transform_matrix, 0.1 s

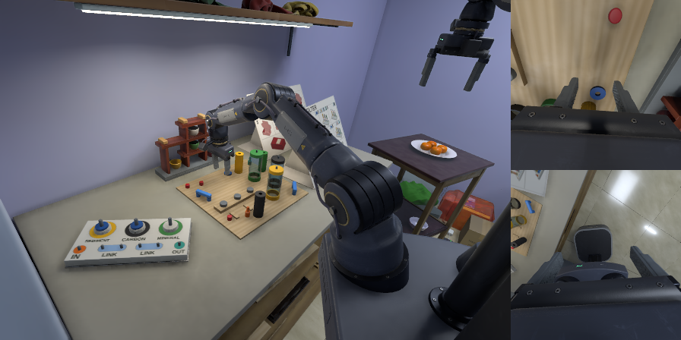R 441 -64 486, 0 0 -100, 0 -100 0, 110. L 539 588 53, 9 -6 -99, 55 84 0, 56. Base. Camera -374 374 603, 86 7 -50, 13 -99 8
right matrix: 1.000 0.000 -0.002 0.441 0.000 -1.000 -0.001 -0.064 -0.002 0.001 -1.000 0.486; gripper: 0.110
left matrix: -0.830 0.550 0.091 0.539 0.546 0.835 -0.064 0.588 -0.111 -0.004 -0.994 0.053; gripper: 0.056
base: 0.000 0.000 0.000

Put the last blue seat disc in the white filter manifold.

right matrix: 1.000 0.000 -0.001 0.441 0.000 -1.000 0.000 -0.064 -0.001 0.000 -1.000 0.486
left matrix: -0.872 0.475 0.119 0.569 0.470 0.880 -0.068 0.574 -0.137 -0.003 -0.991 0.046
